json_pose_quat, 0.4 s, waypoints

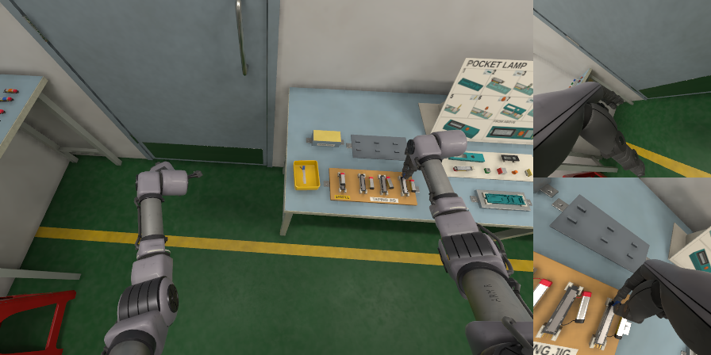R 425 -614 860, -40 15 -91, 75 -51 -42, 0, tips 15 38 125, 21 52 126, 5 44 74, -11 40 66, -27 37 59. L 663 219 833, 3 20 -98, -93 -34 -10, 96, tips 15 12 123, 26 -105 124, 5 -106 125, -16 -106 122, -40 -102 103. Base. Camera 218 -18 1644, 40 -12 -91, -29 -96 0
{"right": {"position": [0.425, -0.614, 0.860], "rotation": [0.164, -0.857, -0.466, 0.143], "gripper": 0.000, "thumb": [0.015, 0.038, 0.125], "index": [0.021, 0.052, 0.126], "middle": [0.005, 0.044, 0.074], "ring": [-0.011, 0.040, 0.066], "little": [-0.027, 0.037, 0.059]}, "left": {"position": [0.663, 0.219, 0.833], "rotation": [0.091, -0.818, 0.566, 0.045], "gripper": 0.096, "thumb": [0.015, 0.012, 0.123], "index": [0.026, -0.105, 0.124], "middle": [0.005, -0.106, 0.125], "ring": [-0.016, -0.106, 0.122], "little": [-0.040, -0.102, 0.103]}, "base": [0.000, 0.000, 0.000]}

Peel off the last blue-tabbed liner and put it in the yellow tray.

{"right": {"thumb": [0.016, 0.046, 0.122], "index": [0.020, 0.043, 0.122], "middle": [0.005, 0.044, 0.072], "ring": [-0.011, 0.040, 0.064], "little": [-0.027, 0.038, 0.058]}}
